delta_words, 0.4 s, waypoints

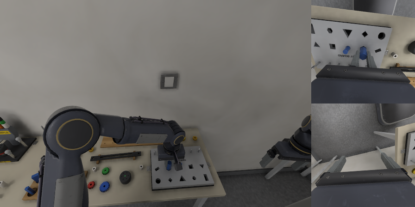R 495 506 257, 0 100 0, -99 0 10, 110. L 63 588 307, 0 100 0, -100 0 -8, 20. Base. Camera 658, 0 60 80, 100 0 0

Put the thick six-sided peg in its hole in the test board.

R left 1 L down 10 cw 1 close 20 B500500500
